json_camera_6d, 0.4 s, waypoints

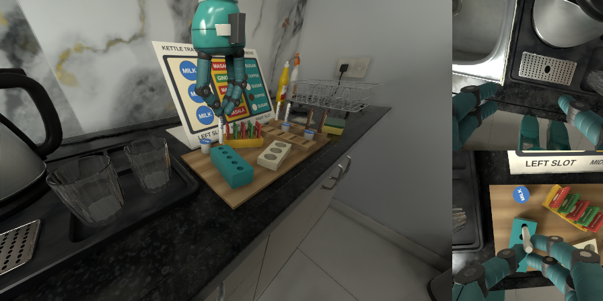R -8 -85 294, 2 80 59, 75 -40 52, 0, tips 0 -9 146, 12 11 147, -12 5 146. L -349 -15 14, 0 86 51, 66 -38 65, 70, tips 0 44 146, 12 -42 147, -12 -42 147. Base. Head -38 30. Camera 213, 0 -87 -50
{"right": {"position": [-0.008, -0.085, 0.294], "rotation": [-0.658, -0.438, 0.613, 0.753, -0.402, 0.522], "gripper": 0.000, "thumb": [0.000, -0.009, 0.146], "index": [0.012, 0.011, 0.147], "middle": [-0.012, 0.005, 0.146]}, "left": {"position": [-0.349, -0.015, 0.014], "rotation": [-0.752, -0.340, 0.564, 0.659, -0.383, 0.648], "gripper": 0.070, "thumb": [0.000, 0.044, 0.146], "index": [0.012, -0.042, 0.147], "middle": [-0.012, -0.042, 0.147]}, "base": [0.000, 0.000, 0.000], "head": [-0.663, 0.524]}

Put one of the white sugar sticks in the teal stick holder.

{"right": {"position": [-0.008, -0.082, 0.296], "rotation": [-0.661, -0.433, 0.612, 0.750, -0.401, 0.526], "gripper": 0.000, "thumb": [0.000, -0.005, 0.144], "index": [0.012, 0.006, 0.145], "middle": [-0.012, 0.005, 0.146]}, "left": {"position": [-0.350, -0.015, 0.014], "rotation": [-0.752, -0.340, 0.564, 0.659, -0.383, 0.648], "gripper": 0.070, "thumb": [0.000, 0.045, 0.146], "index": [0.012, -0.043, 0.147], "middle": [-0.012, -0.043, 0.147]}, "base": [0.000, 0.000, 0.000], "head": [-0.662, 0.523]}
